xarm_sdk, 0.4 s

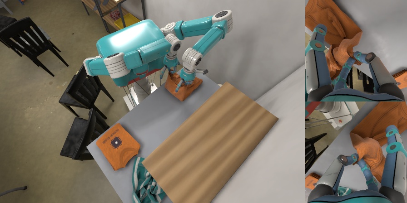R 277 130 207, 1 -1 -100, 97 24 0, 0, tips 0 -1 122, 76 0 122, 0 12 121, -76 0 122. L 401 162 207, 0 0 -100, 97 24 0, 1, tips 0 3 123, 75 0 122, 0 -11 122, -76 0 122. Base. Camera 739 -185 949, -40 15 -90, 47 88 -7
right.set_servo_cartesian([277.4, 130.0, 206.7, 179.7, 0.8, 103.7])
right.set_gripper_position(0)
right.move_thumb(0.0, -0.9, 122.4)
right.move_index(75.9, 0.0, 121.8)
right.move_middle(0.0, 11.5, 121.2)
right.move_ring(-75.6, 0.0, 121.5)
left.set_servo_cartesian([400.5, 162.3, 206.6, 179.8, 0.2, 104.0])
left.set_gripper_position(4)
left.move_thumb(0.0, 2.8, 122.6)
left.move_index(75.1, 0.0, 121.8)
left.move_middle(0.0, -11.2, 121.7)
left.move_ring(-75.5, 0.0, 122.0)
base.move(0.0, 0.0, 0.0)

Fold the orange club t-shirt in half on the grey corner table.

right.set_servo_cartesian([278.9, 126.4, 206.0, 179.8, 0.8, 102.7])
right.set_gripper_position(4)
right.move_thumb(0.0, 26.1, 98.1)
right.move_index(75.6, 0.0, 122.0)
right.move_middle(0.0, -23.8, 89.7)
right.move_ring(-76.1, 0.0, 121.3)
left.set_servo_cartesian([402.1, 156.5, 206.9, 180.0, 0.7, 103.3])
left.set_gripper_position(0)
left.move_thumb(0.0, -24.5, 97.7)
left.move_index(75.5, 0.0, 121.6)
left.move_middle(0.0, 25.1, 88.3)
left.move_ring(-75.4, 0.0, 122.1)
base.move(0.0, -1.8, 1.7)
